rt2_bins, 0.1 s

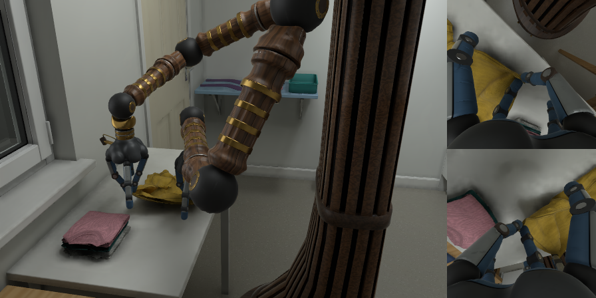R 605 86 904, 0 0 -100, -93 -37 0, 0, tips 0 -10 182, 115 0 177, 0 7 183, -116 0 177. L 394 37 856, -1 0 -100, -100 6 1, 0, tips 0 11 174, 116 0 177, 2 -8 172, -116 0 177. Base. Camera 85 1178 1521, 17 -91 -38, -98 -18 -1

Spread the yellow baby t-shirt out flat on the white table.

0 127 132 124 128 128 130 255 128 128 128 128 128 128 128 128 128 128 128 128 127 129 127 128 128 129 255 128 128 128 128 128 128 128 128 128 128 128 128 128 128 128
